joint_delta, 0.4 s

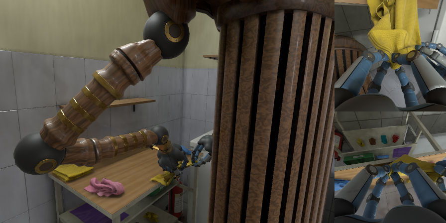R joints 98 58 -147 137 16 -53 -2, 389 -151 128, 40 38 -83, 29 81 51, 2, tips 0 -9 179, 15 0 180, 0 12 179, -15 0 179. L joints 80 51 -147 136 -166 52 56, 348 -2 139, 28 -56 -78, 83 -27 49, 4, tips 0 12 177, 13 0 177, -1 -11 179, -15 1 179. Torso joints 528. Base. Camera -404 529 592, 84 -51 -17, -52 -86 3

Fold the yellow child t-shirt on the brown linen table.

R501506497508506497500498t500526482i464500473m500466474r535499475 L502505497506502502500496t500480486i469500476m501535472r533499475 B503515488
